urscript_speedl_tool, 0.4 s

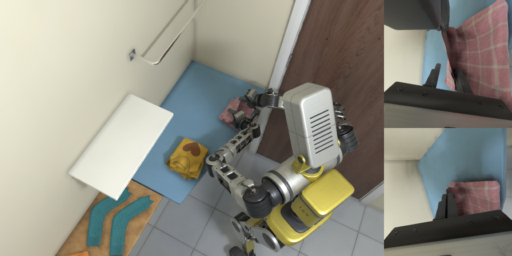R 261 1480 1041, -57 64 51, 59 75 -29, 2. L 204 1514 971, -42 49 77, 37 86 -35, 36. Base. Camera 1554, 0 86 50, 100 0 0

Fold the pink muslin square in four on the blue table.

speedl(in_tool([0.000, 0.000, 0.000, 0.00, 0.00, 0.00]), a=5) # right
rq_move(255) # right
speedl(in_tool([-0.002, -0.001, 0.000, 0.00, 0.00, 0.00]), a=5) # left
rq_move(204) # left
set_base([0.000, 0.000, 0.000])
